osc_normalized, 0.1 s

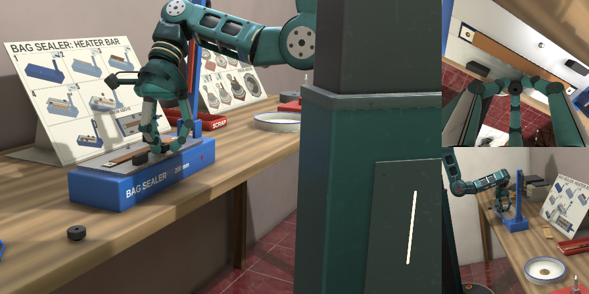R 225 282 85, 0 1 -100, 77 -64 0, 25, tips 0 -20 153, 19 11 152, -18 10 153. Base. Camera -702 353 326, 95 -19 -26, -20 -98 0

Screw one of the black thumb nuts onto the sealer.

[-0.003, 0.005, 0.000, -0.004, 0.008, -0.312, 0.90, 0.000, 0.000, 0.000, 0.000, 0.000, 0.000, 0.000, 0.000, 0.000, 0.000, 0.000, 0.000]
